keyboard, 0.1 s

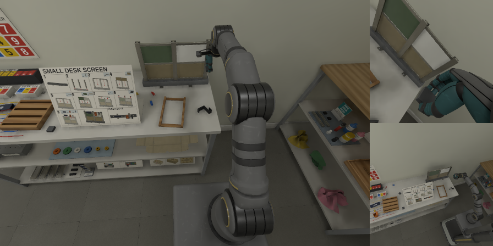R 114 444 652, 4 100 -2, -6 2 100, 27, tips 13 20 105, 18 59 106, 3 59 105. Base. Camera 694, 0 81 59, 100 0 0

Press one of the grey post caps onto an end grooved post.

> d3 r18 s5 l1 x14
